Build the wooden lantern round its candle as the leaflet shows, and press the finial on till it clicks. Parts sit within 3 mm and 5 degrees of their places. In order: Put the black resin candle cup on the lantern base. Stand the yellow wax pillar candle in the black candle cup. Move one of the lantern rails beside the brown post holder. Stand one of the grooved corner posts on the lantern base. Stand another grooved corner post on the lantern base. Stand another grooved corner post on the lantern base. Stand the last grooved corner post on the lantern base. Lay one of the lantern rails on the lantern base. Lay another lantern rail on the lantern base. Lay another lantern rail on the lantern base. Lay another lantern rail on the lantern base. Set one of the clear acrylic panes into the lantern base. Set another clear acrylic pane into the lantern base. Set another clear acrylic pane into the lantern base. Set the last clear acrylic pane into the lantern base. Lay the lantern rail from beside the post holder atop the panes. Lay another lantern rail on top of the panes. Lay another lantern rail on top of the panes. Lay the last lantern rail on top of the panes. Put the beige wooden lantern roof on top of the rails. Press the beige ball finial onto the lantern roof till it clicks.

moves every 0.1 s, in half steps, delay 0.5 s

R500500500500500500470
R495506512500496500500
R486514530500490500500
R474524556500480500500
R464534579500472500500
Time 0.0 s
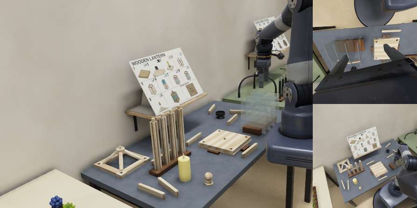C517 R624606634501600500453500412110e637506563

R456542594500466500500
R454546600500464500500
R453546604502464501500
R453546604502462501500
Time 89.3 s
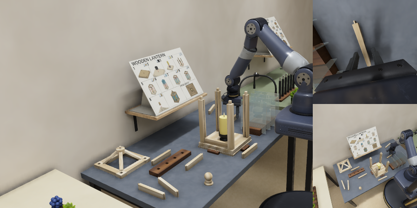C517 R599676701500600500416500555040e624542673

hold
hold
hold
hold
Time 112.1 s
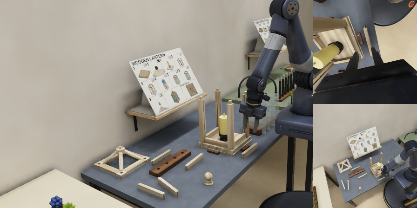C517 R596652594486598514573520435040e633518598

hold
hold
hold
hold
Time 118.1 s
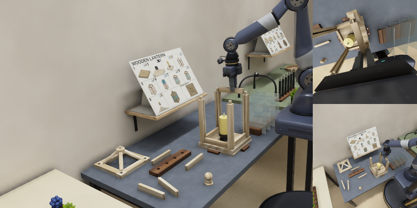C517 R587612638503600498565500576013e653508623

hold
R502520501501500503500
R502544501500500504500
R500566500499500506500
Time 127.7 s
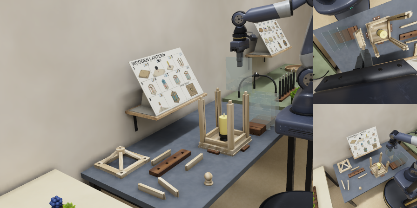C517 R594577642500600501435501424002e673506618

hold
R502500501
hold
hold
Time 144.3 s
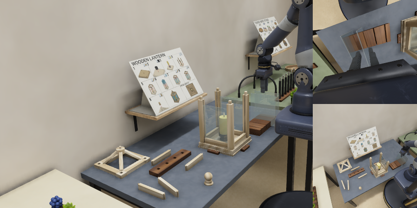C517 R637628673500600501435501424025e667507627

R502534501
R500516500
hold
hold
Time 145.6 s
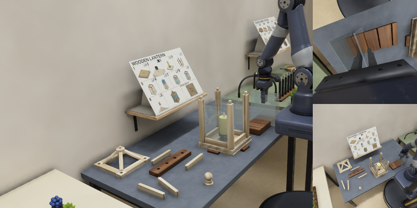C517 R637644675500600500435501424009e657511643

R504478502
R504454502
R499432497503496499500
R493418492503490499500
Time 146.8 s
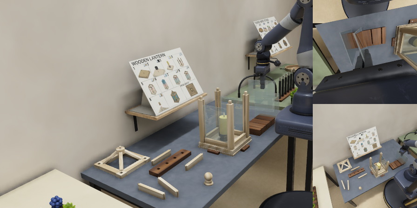C517 R631617667500600501453501412002e676506615

R445410436497448501500
R438420428497444501500
R432440418497442501500
R425456410497442501500
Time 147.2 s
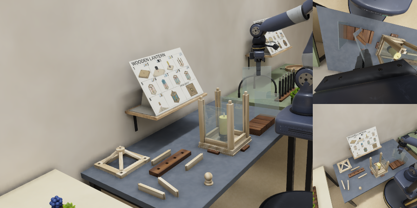C517 R620592653501600502494502400002e687508609

R423466406497442501500
R425474405498442499500
R438496419498452499500
R451518439499462502500
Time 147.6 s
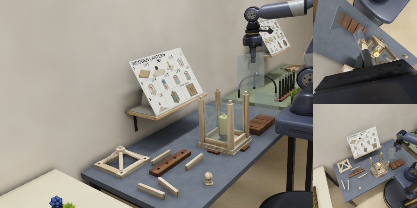C517 R609576640500600502529501404002e687508614

R471532465499478502500
R489536487497492501500
R498524499
hold
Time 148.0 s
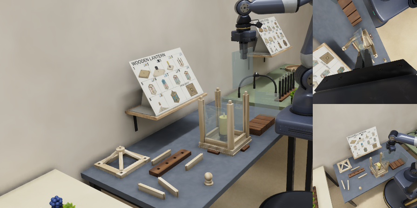C517 R592569618501600502569501427002e675506619

hold
hold
hold
R502506501
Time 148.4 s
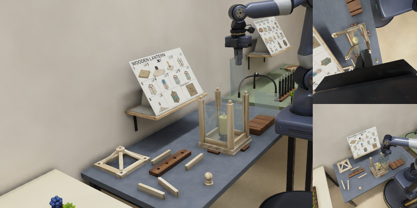C517 R588576613500600501575501434002e671506619

R504512502
R503516504
R501518503
R502520501
R502518501
R502518501
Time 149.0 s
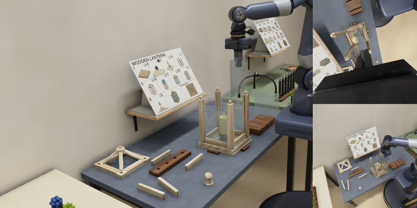C517 R588577613500600501575500434002e671506619

R502516501
R502510501
hold
hold
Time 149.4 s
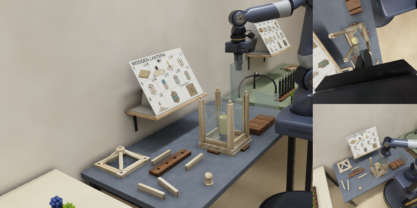C517 R588582614500600501575500434002e670506618

hold
R502522501
R502548501
R502570501
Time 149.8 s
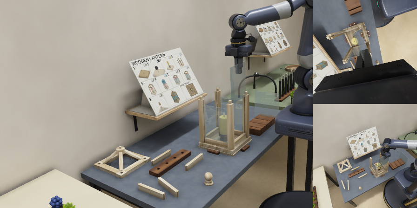C517 R588584614500600501575501434002e669506618

R500584500
R499592502
R501592503
R501592503
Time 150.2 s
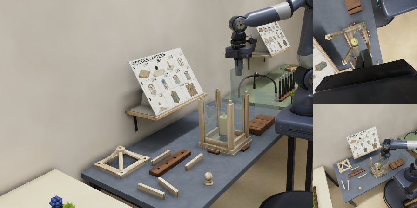C517 R588590613500600501576500434002e668506618

R502590501
R502584501
R502574501
R502554501
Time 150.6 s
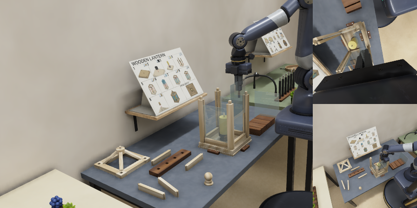C517 R588610614500600501576500435002e659507618

R502532501
R502514501
hold
hold
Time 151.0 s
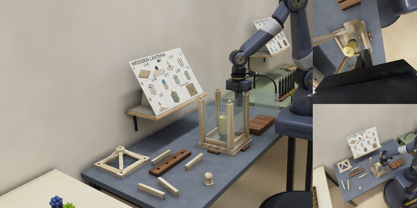C517 R587630613500600501576500435002e646510617

R502504501500500500513
hold
hold
hold
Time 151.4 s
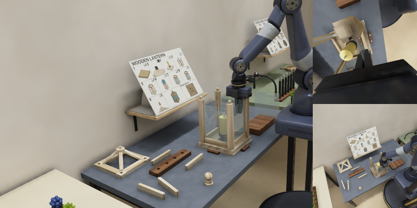C517 R587633613500600500576500435002e643511617

hold
hold
R502498501
R502484501500500500510
R502460501
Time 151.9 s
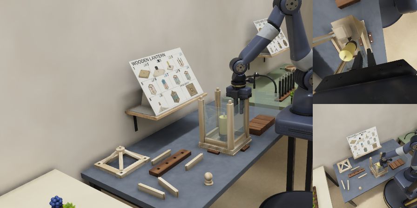C517 R587634613500600500576500435015e642511617

R505432503500502500500
R509408509500506500500
R521398529500520500500
R540402557500540500500
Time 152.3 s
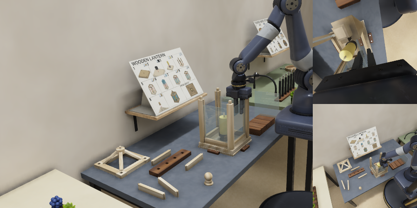C517 R587632613500600500576500435020e643511617

R562430580500552500500
R579468595501560498500
R586500603501564498500
R588516604501564498500
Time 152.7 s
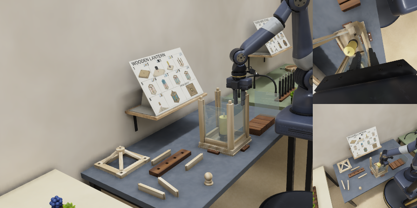C517 R590614616500600501571501429025e659507618

R588522604501564498500
R585524605501564498500
R585524605503564499500
R588524604503562499500
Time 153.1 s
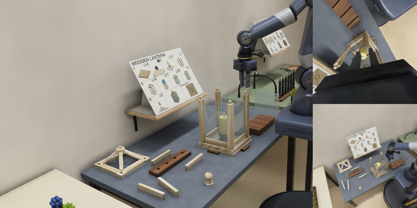C517 R603605633500600500540500408025e677506617

R586524603501562498500
R587524606501562498500
R577536594502554496500
R560558571504542497500
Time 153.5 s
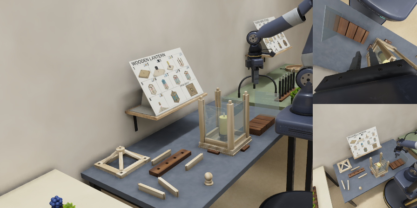C517 R622609655500600500493500400025e679507613

R536566543503528499500
R516558517
R504540505
R502518501
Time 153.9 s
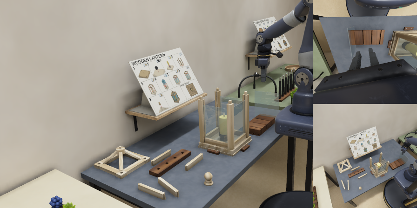C517 R642616679500600499445499416025e671506620

hold
hold
hold
hold
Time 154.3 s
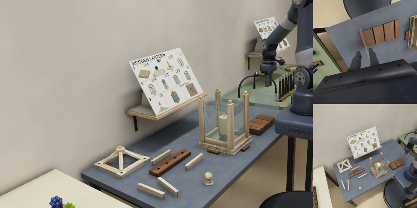C517 R646627685500600500435500424025e667507632

R497520496
R496542495
R497556496
R498562499
R500552500
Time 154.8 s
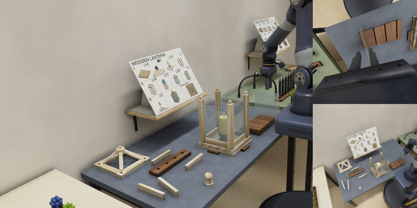C517 R646628685500600500435500424025e667507632

R500534500
R500516500
hold
hold
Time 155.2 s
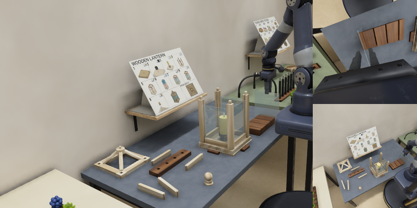C517 R645640684500600500435500424025e662510643

hold
R501500498500502500474
hold
hold
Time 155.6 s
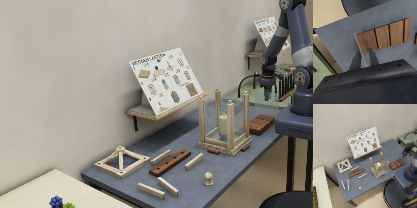C517 R645644684500600500435500424025e660512648

hold
hold
hold
hold
hold
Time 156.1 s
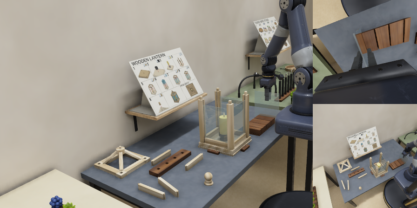C517 R645644684500600500435500424009e660512648

R499478497
R497452496
R492432494497496501500
R481420488497490501500
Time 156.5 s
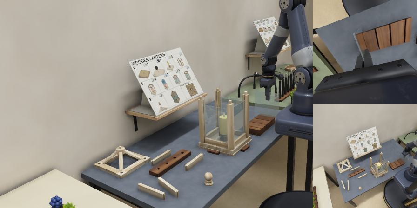C517 R646644685501600501435502424003e660512647

R460410477499478502500
R441404465500464500500
R428408456500458500500
R422412455499456502500
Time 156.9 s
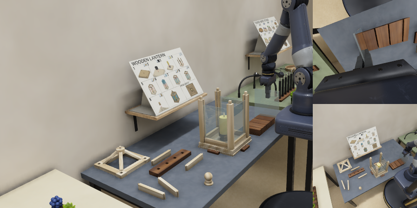C517 R645635684501600501436501423002e664509638

R419414456497454501500
R422414455497454501500
R422416455500454500500
R420416454500454500500
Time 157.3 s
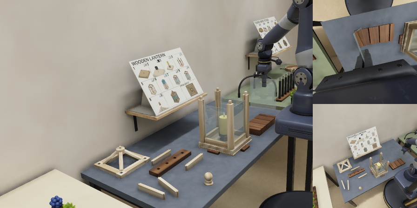C517 R635618678501600501452501412002e670506621

R419416456499454502500
R419418456499452502500
R413424451498450499500
R405436449498452499500
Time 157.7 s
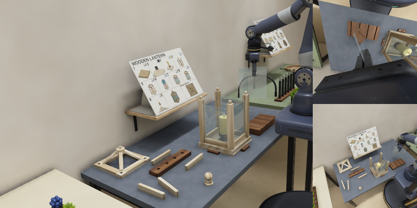C517 R616596667501600501489501401002e675506616

R397454451499452502500
R390466452499452502500
R387472453499452502500
R388480456499454502500
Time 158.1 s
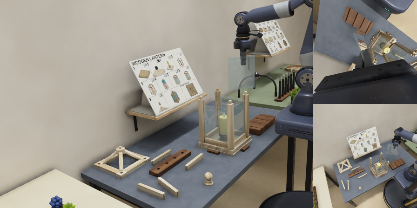C517 R601580658500600501521501402002e671506619

R407500463499460502500
R428520469499470502500
R461532484499484502500
R487536495500494500500
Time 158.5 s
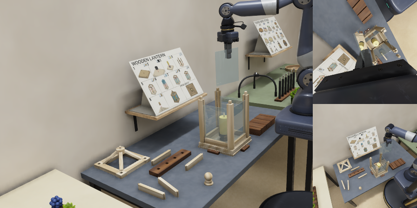C517 R577570647501600501554501416002e655508623

R500522500500498500500
hold
hold
hold
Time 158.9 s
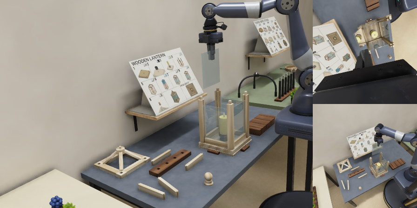C517 R559571639500600501575500434002e641512624

hold
hold
hold
R504498500
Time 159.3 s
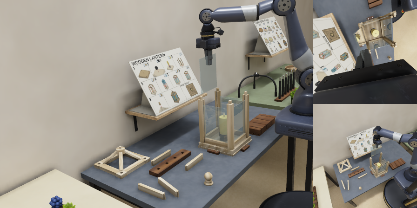C517 R558576639500600501576500435002e640512624

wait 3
R504504502
R504512502
R504516502
R504518502
R504518502
R502518501
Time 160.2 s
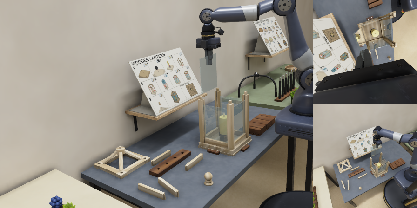C517 R558576639500600501576500435002e640512624

R502518501
R502516501
R502508501
hold
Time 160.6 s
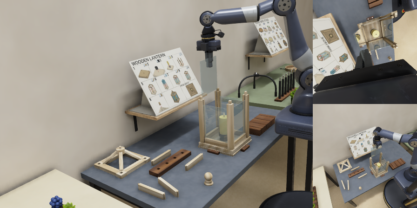C517 R558580639500600501576500435002e640512624

hold
R502522501
R502548501
R504570502
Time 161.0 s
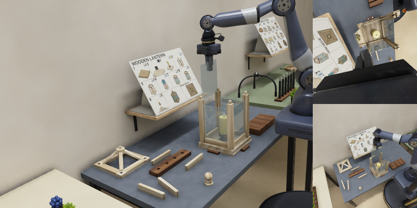C517 R558584639500600501576500435002e640512624

R504586500
R503592499
R500594500
R502592501
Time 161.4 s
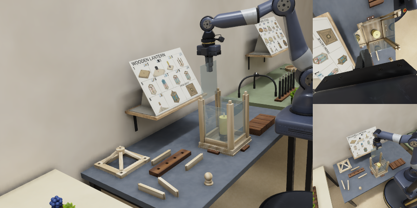C517 R558589639500600501576500435002e639513625

R502590501
R504582502
R504574500
R504554500
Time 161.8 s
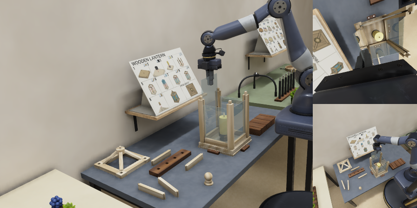C517 R558607639500600501576500435002e633515626

R502532501
R502514501
hold
hold
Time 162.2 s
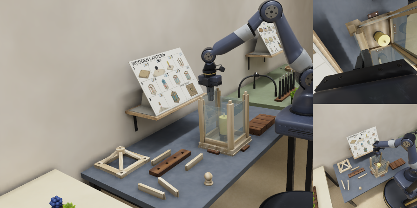C517 R558626639500600500576500435002e624520627

R503502499500500500513
hold
R502502501
hold
